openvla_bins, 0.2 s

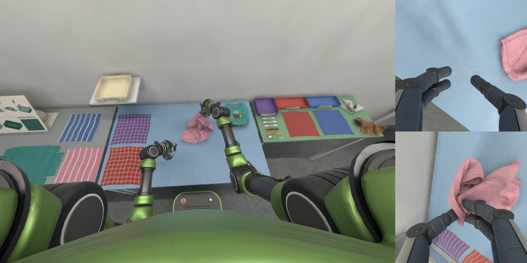R 38 -140 953, -25 9 96, 44 90 3, 0, tips 0 -7 142, 12 9 145, -12 8 145. L -167 140 915, 16 38 91, 55 -80 24, 30, tips 0 24 145, 12 -23 147, -12 -23 146. Base. Camera 1774, 0 -48 -88

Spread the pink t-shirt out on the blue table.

118 132 126 128 128 128 0 128 128 128 128 128 128 128 128 128 128 128 128 128 128 128 60 128 128 128 128 128 128 128 128 128 132 117 128
